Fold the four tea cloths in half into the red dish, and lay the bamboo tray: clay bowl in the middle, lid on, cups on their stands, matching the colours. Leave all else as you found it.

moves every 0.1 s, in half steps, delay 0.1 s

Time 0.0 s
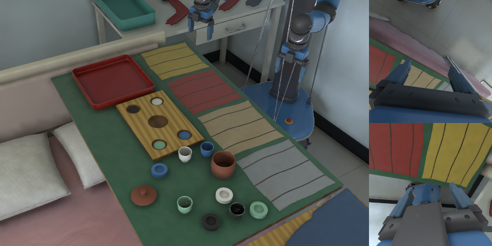C543 R525732657500600500422500562094e571698718 L613733582500600500578500438094e655697646

hold
B502500499
B506500495
B511500490
B516500486
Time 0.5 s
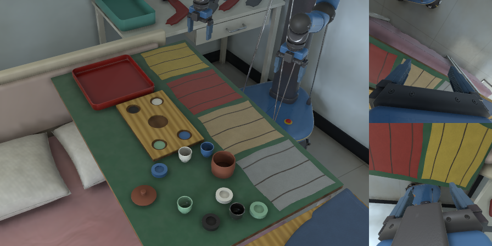C543 R523731657500600500422500563094e570698717 L610733582500600500578500437094e654697645

B521500482
B526500478
B529500475
B530500473
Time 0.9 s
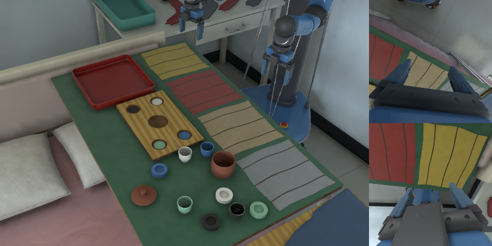C543 R512732657500600500426500568094e563698715 L595733576500600500574500432094e644697638

B531500472
B532500472
B531500473
R500500500 B529500475
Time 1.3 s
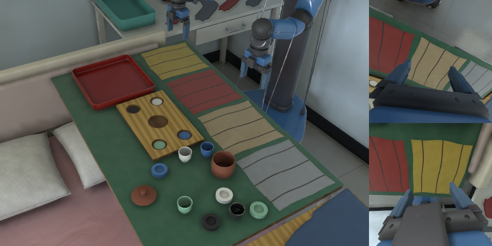C543 R497732658500600500432500574094e553698711 L573733571500600500568500426094e627697628

B526501478
B523501481
B518500484
B513500488
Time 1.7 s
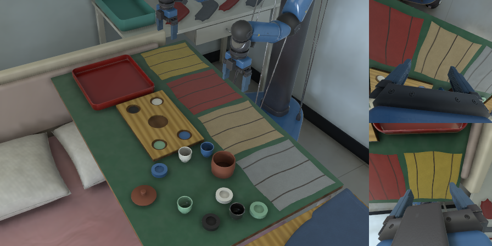C543 R486732660500600500437500578094e545698709 L555733567500600500563500422094e612697621

B507500493
hold
hold
B501500499
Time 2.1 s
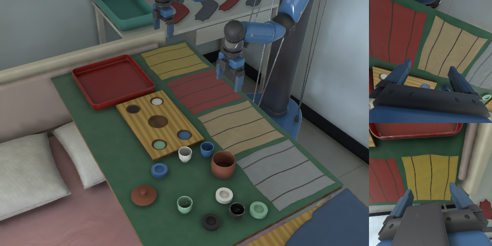C543 R483732661500600500439500579094e542698709 L550733567500600500561500421094e607697619

B503500498
L498500499 B504500497
B505500497
B505500496
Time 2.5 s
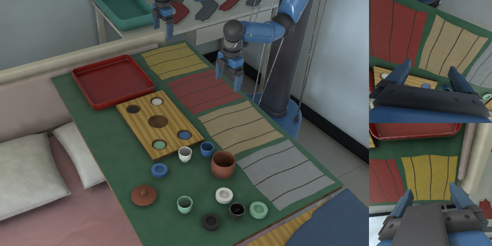C543 R482732661500600500439500580094e541698708 L549733567500600500561500420094e606697619

B506500495
B506501494
B507501493
B508500493
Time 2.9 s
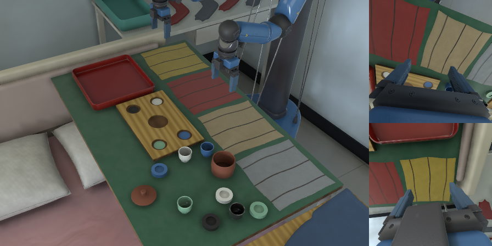C543 R479732662500600500441500581094e539698708 L545733566500600500559500420094e603697617

B509500493
B509500492
B510500491
B510500492
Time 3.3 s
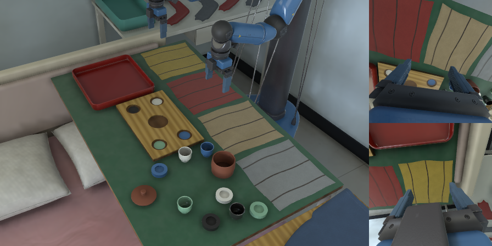C543 R475732663500600500443500582094e537698708 L538733566500600500557500418094e598697615

B510500492
B510500491
B510500490
B511500491
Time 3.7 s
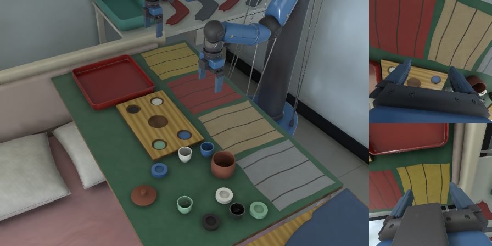C543 R470732664500600500445500583094e533698707 L531733565500600500555500417094e592697613

B511500491
B510501491
B510501491
B510500491
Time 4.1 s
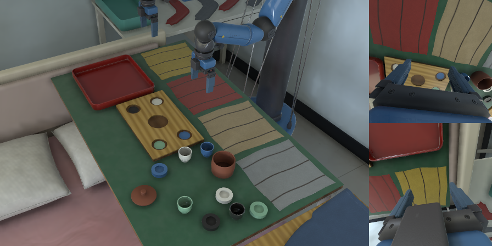C543 R465732665500600500447500585094e530698707 L523733565500600500553500415094e586697611

B510500492
B509500492
B509500492
B508500493
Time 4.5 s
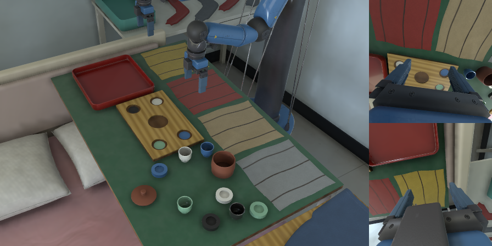C543 R461732667500600500450500586094e526698707 L516733565500600500551500414094e580697610

B507500494
B506500494
B506500495
B506500496
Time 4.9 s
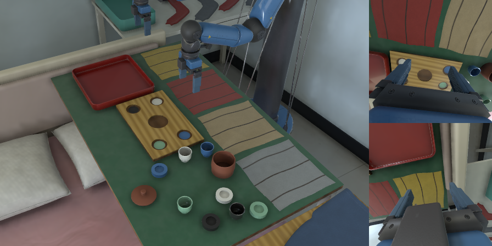C543 R458732668500600500451500587094e524698707 L511733565500600500549500413094e575697609

B505500496
B503500496
B502500498
B502500499
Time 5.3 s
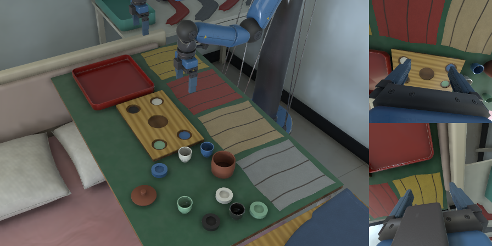C543 R456732669500600500452500588094e522698707 L508733565500600500548500412094e572697608

hold
hold
hold
hold
hold
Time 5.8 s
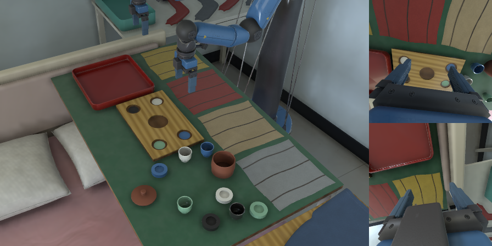C543 R456732669500600500452500588094e522698706 L508733565500600500548500412094e572697608

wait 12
R503502503500494500500 L500502511500506500500
R508504506500488500497 L500504522500512500497
R509504508500484500500 L500504530500516500500
R511506509500482500500 L500504535500520500494
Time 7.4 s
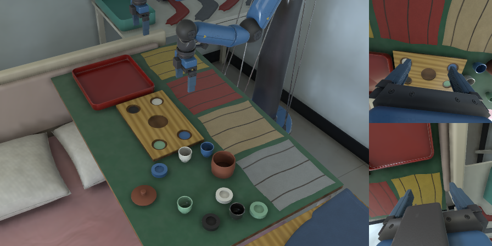C543 R457732669500600500448500586094e523699707 L508734568500600500544500410094e572697609

R513508510500478500500 L499506539500522500500
R514508513500476500494 L500508541500524500494
R514508513500474500500 L498506545500526500500
R516508513500472500497 L499508549500528500497
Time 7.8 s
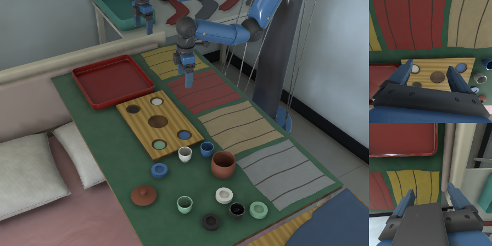C543 R459734671500600500435500576085e525701709 L507735576500600500528500404086e574699613

R518510514500472500500 L498510551500528500500
R518510514500470500497 L499510554500530500496
R517510516500468500500 L500508556502532501500
R519510517500468500497 L499508558502534501497
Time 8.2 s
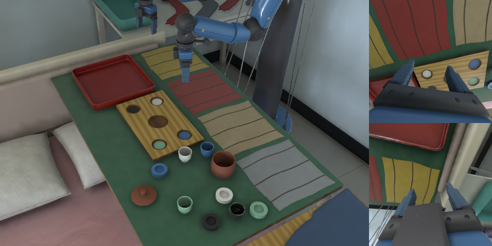C543 R463736674500600500420500560079e530703711 L507737587500600499506499400079e577701618

R522512516500468500500 L499510558500534500500
R520512515500466500496 L498510560500534500497
R519512517501466498500 L498512560500534500500
R519512517500466500497 L498512562500536500496
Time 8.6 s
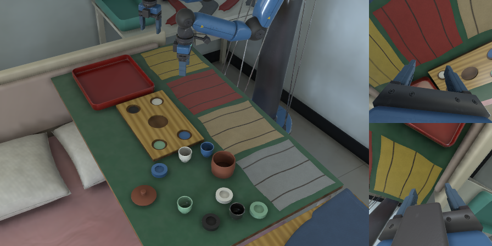C543 R467739678500600500407500537072e534704715 L507739601500600500480500402073e580703623

R522512516500466500500 L498510562502536501500
R522510516500466500497 L500510561502534501497
R519512517500466500500 L499510558500532500500
R517512516500466500497 L497510558500534500497
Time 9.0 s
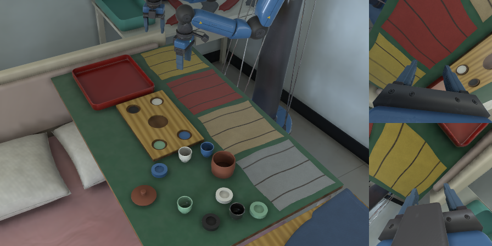C543 R472741682500600500401500511066e539706717 L506742614500600500454500411066e583704628

R518510514502468501500 L498510556501534498500
R518510514502470501497 L501510555501530498497
R518510514500470500500 L500510552502528501500
R518508514500472500500 L499508549502528501500
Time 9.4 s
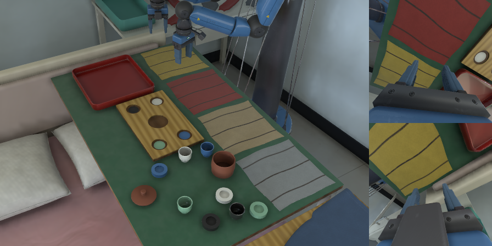C543 R476744685500600500401500486060e544707720 L506744627500600499434500425060e583705631

R516508513500474500500 L499506548500528500500
R512508512500476500496 L498506545500526500496
R513508510500478500500 L499508539502522501500
R511508509500480500500 L499506534502518501500
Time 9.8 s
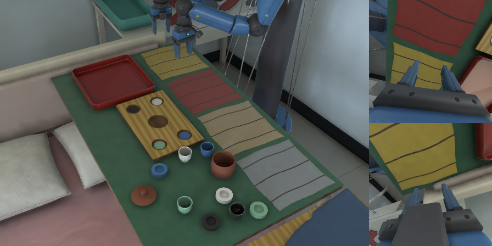C543 R479746688500600500406500466056e548708722 L506746637500600500419500441056e583705634

R510506507500484500500 L501504529500516500500
R508504506500488500500 L499504523500514500500
R505502504500492500500 L500502515500508500500
L500500504
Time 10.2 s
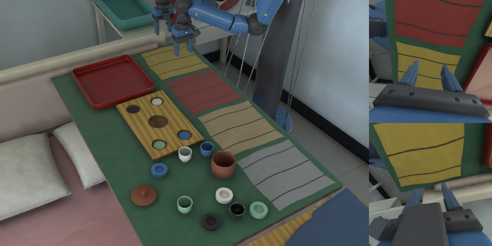C543 R481747689500600500411500454056e551708724 L505747644500600500412500452056e583705635

hold
hold
R500504500 L500504500
R500516500e498516499 L500516500e500516500
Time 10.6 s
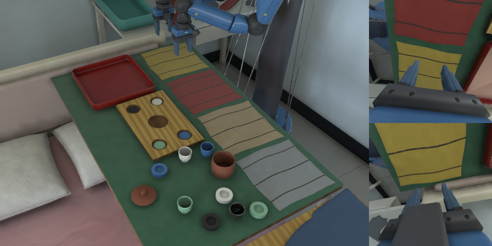C543 R481748690500600500412500453056e551708724 L505748645500600500412500453056e583705636

R500530500e498534499 L500532500e500534500
R500544500e500542500 L500544500e503544499
R500552500e502542501 L500550500e503542499
R500548500e502540501 L500548500e503542499
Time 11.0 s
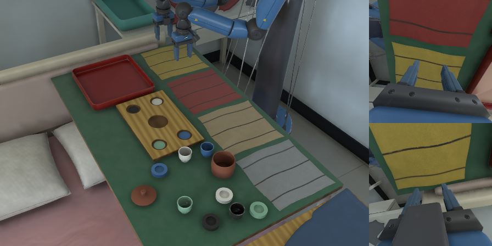C543 R481756690500600500412500453056e551714724 L505756645500600500412500453056e583711636

R500538500e498540499 L500538500e500540500
R502536501e498540499 L500536500e500540500
R502536501e498540499 L500536500e500540500
R500526500e496538498 L500526500e498538499
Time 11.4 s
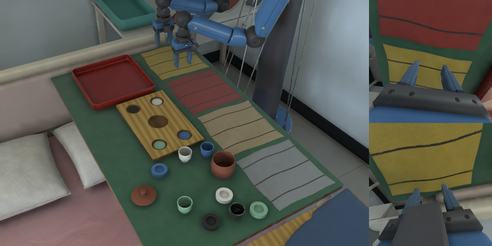C543 R482765690500600500412500453056e551723724 L505765645500600500412500453056e583720636

L500510500
R500500500
hold
hold
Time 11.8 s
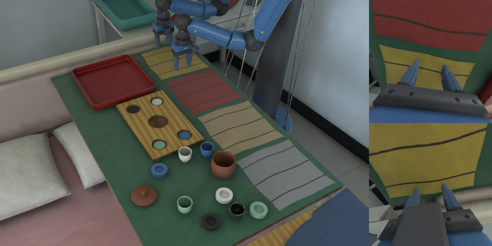C543 R481767690500600500412500453056e551728724 L505767645500600500412500453056e583725636

hold
R501510498 L500508500
R501518498 L503516499
R500516500 L503518499
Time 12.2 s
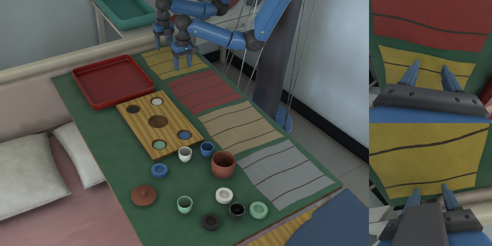C543 R482769690500600500412500453056e551728724 L505769645500600500412500453056e583724636

R500514500 L500514500
R500510500 L500510500
R500508500 L500508500
R500508500 L500508500
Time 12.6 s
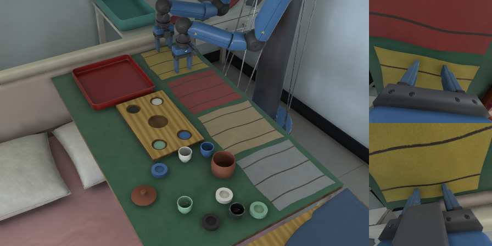C543 R481771690500600500412500453056e552728724 L506772644500600500412500453056e584725635

R500506500 L500506500
R502506501500500500497 L500506500500500500497
R500508500500500500496
R500508500501500498508
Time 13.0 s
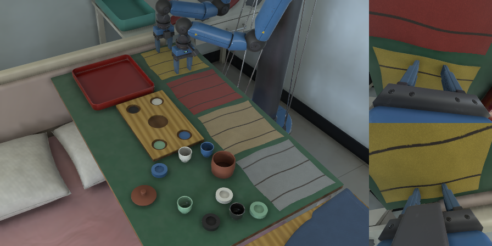C543 R481772690499600500412500453056e552728724 L506772644500600500412500453056e584725635

hold
hold
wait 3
R502508501498500499493 L500506500500500500493
hold
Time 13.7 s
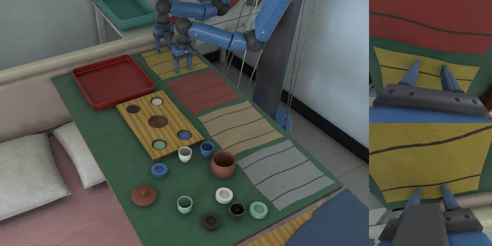C543 R481772690500600500412500453053e552728724 L506772644500600500412500453054e584725635

hold
R502508501501500498504 L500506500502500501504
hold
R500508500500500500500
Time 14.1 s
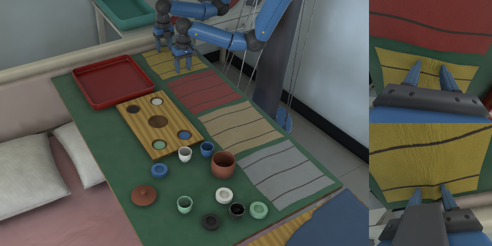C543 R481772690500600500412500453047e552728724 L506772645500600500412500453048e584725635

R500508500500500500493 L500506500500500500493
hold
hold
hold
hold
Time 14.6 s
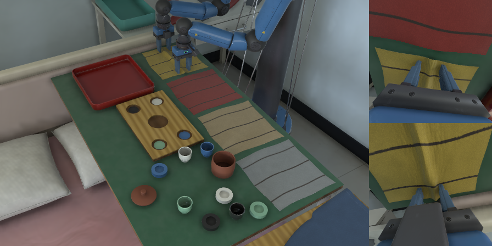C543 R482772690500600500412500453041e552728724 L506772645500600500412500453042e584725635

L498506499
R500508500498500499492 L498506499500500500492
hold
hold
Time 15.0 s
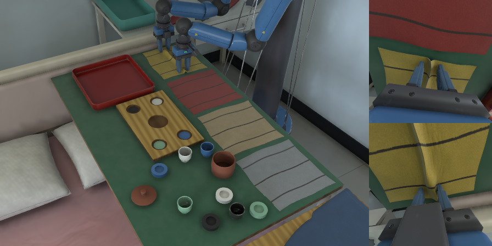C543 R482772690500600500412500453034e552728724 L506772645500600500412500453034e584725635

hold
R500508500500500500493 L498506499500500500493
hold
R500508500500500500492 L500506500500500500493
hold
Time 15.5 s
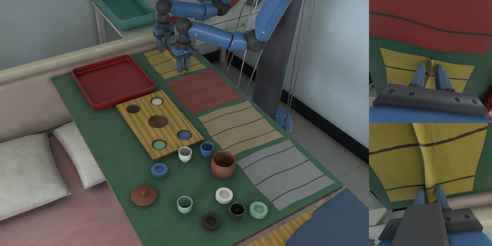C543 R482772690500600500412500453028e552728724 L506772645500600500412500453028e584725635

hold
R498508499501500498493 L500506500501500498493
hold
L498506499
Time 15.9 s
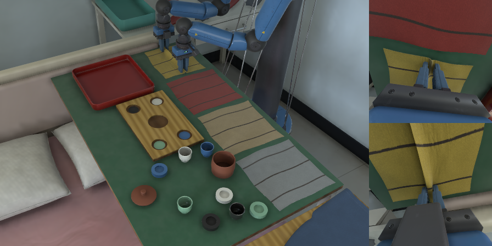C543 R482772690500600501412500453015e552728724 L506772645500600500412500453015e584725635

R500508500498500499494 L498506499500500500494
hold
hold
R500508500500500500493 L500506500500500500495
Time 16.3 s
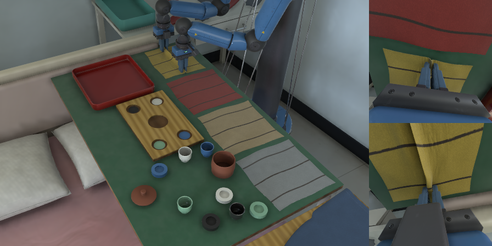C543 R481772689500600500412500453013e552728724 L506772645500600500412500453010e584725635

R500508500500500500493 L500506500500500500495
hold
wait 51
R500502500 L500502500
R500498500 L500498500
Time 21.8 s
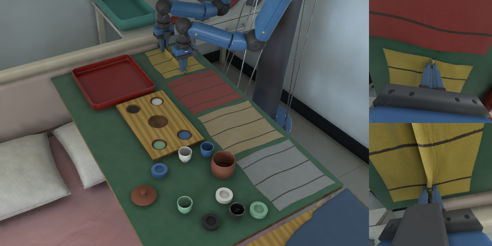C543 R482772690500600500412500453012e552728724 L506772645500600500412500453003e584725635

R500492500 L500490500499502502500
R502486501499500502500 L500484500
R502480501 L502482501499500502500
R500478500499500502500 L500478500
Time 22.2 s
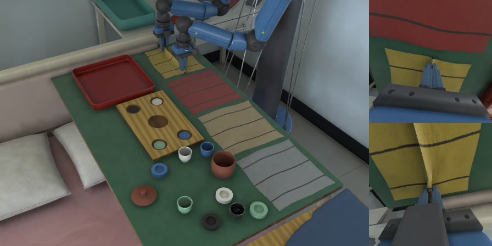C543 R482770690499600500412499453012e552728724 L506770645499600499412499453003e584725635

R500476500499500502500 L500476500499500502500
R500474500499500502500 L498474499
R498472499498500504500 L498472499498500504500
R498468499495500507500 L498468499497500507500
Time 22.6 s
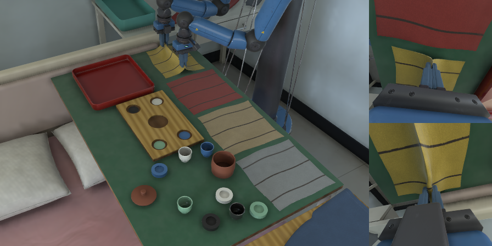C543 R482764690497600499412497453012e552728724 L505764645497600499412497453003e584725636

R496464498493500510500 L499466497493500510500
R494462498494500515500 L495462496492500514500
R493458495493500517500 L493458495491500516500
R492456494491500516500 L493456497491500516500
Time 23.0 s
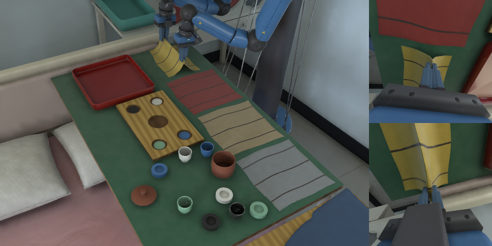C543 R481756689488599494412487454012e553728725 L504756644488599494412487454003e586725636

R490458493491500516500 L491458496491500516500
R490460493491500516500 L490460493491500516500
R486464492492500514500 L487462490492500514500
R483466489493498512500 L484466487493498512500
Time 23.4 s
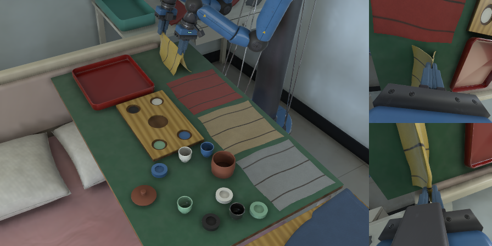C543 R478747688476596487415473455012e555728726 L502747643476596488415473455003e587725637

R476468481495498511500 L476470481495498511500
R468472473495498511500 L470472474495498511500
R464474467493498510500 L465472470493498510500
R460474466494500508500 L462474467494498508500
